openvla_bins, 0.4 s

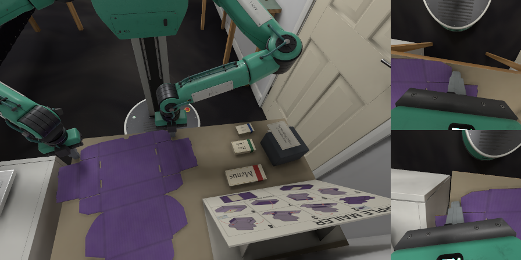R -440 93 707, -5 55 83, 91 -33 27, 0. L -92 15 777, -4 55 83, 99 -10 11, 0. Base. Camera 670, 4 -55 -83

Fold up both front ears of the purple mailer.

128 128 128 128 128 128 0 126 122 122 79 129 124 0 128 128 128
